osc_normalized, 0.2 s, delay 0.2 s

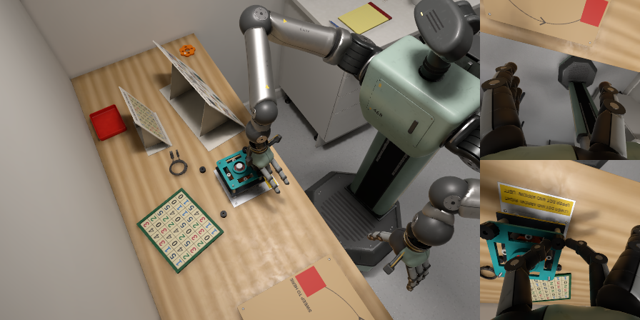R 491 -206 120, -1 6 -100, -13 99 6, 21, tips 0 -23 146, 23 103 128, 0 16 147, -23 103 128. L 439 282 278, 0 0 -100, 0 -100 0, 126, tips 0 76 145, 23 -74 147, 0 -74 147, -23 -74 147. Base. Camera 888 263 1222, -29 -43 -86, -80 61 -4

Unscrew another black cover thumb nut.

[-0.010, -0.002, -0.003, -0.004, -0.001, 0.674, 0.93, 0.000, 0.000, 0.000, 0.000, 0.000, 0.000, 0.000, -0.006, -0.003, 0.000, 0.000, 0.000, 0.000, 0.000, 0.000, 0.000, 0.000, 0.000, -1.00, 0.000, 0.000, 0.000, 0.000, 0.000, 0.000, 0.000, 0.000, 0.000, 0.000, 0.000, 0.000, 0.000, 0.000, 0.000]
